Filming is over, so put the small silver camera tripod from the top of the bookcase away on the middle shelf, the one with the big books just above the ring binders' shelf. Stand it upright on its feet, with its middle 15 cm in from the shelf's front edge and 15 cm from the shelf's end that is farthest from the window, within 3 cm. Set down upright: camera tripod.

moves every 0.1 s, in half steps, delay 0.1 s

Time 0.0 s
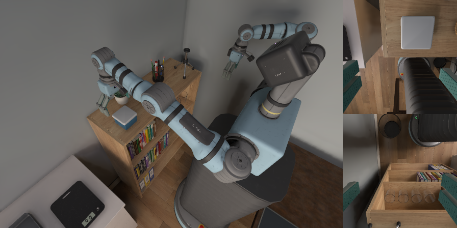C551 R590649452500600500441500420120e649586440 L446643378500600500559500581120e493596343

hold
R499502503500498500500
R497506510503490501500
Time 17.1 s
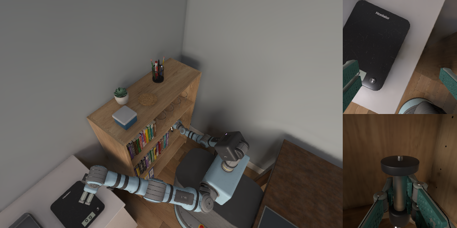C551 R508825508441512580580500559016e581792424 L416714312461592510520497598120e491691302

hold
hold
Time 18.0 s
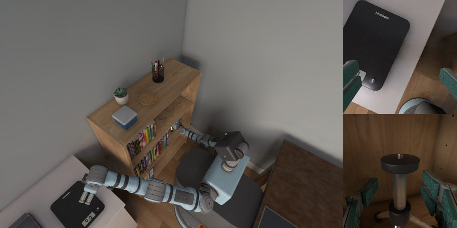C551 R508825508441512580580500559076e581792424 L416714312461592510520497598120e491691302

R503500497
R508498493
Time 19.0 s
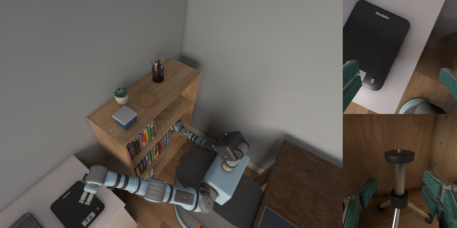C551 R514825501441513580580500559075e590800417 L416714312461592510520497598120e491691302

R533494456
R540492447
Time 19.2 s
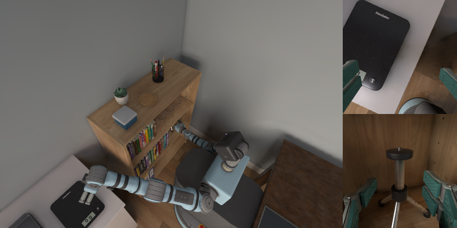C551 R516825498441513580580500559075e594802414 L416714312461592510520497598120e491691302

R549490437
R552488434
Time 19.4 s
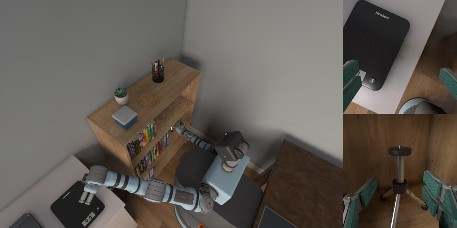C551 R520824492441513580580500559076e599805409 L416714312461592510520497598120e491691302

R552490434
R548490439
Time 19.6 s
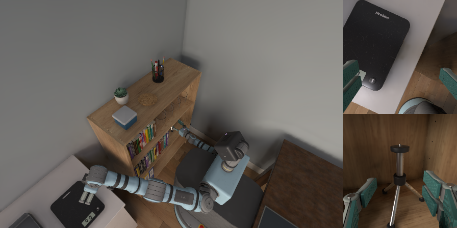C551 R525824485441513580580500560075e606808403 L416714312461592510520497598120e491691302

R544492445
R534492455
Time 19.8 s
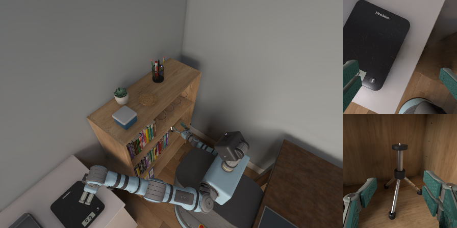C551 R531823478441513580580500560075e612809397 L416714312461592510520497598120e491691302

R522496473
hold
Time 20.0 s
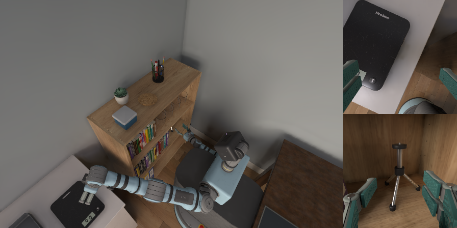C551 R534822473441513580580500560075e617809392 L416714312461592510520497598120e491691302

R500498500
hold
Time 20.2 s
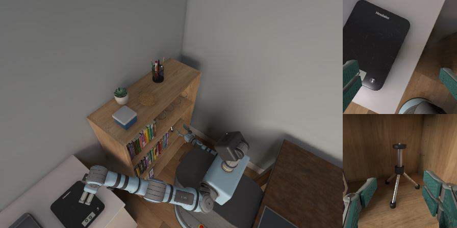C551 R535822472441513580580500560075e618809391 L416714312461592510520497598120e491691302

hold
hold
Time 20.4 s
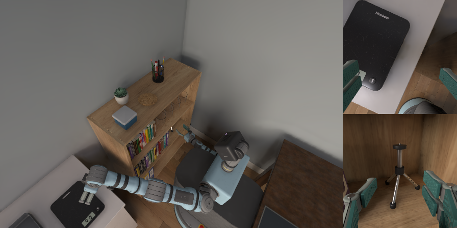C551 R535822472441512580580500560075e617809391 L416714312461592510520497598120e491691302

hold
hold
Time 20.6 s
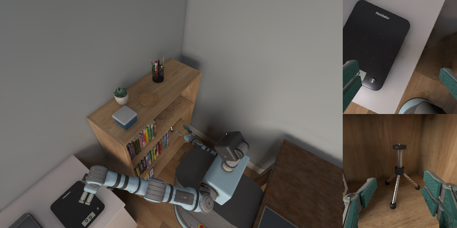C551 R535822472441512580580500560076e617809391 L416714312461592510520497598120e491691302

hold
hold
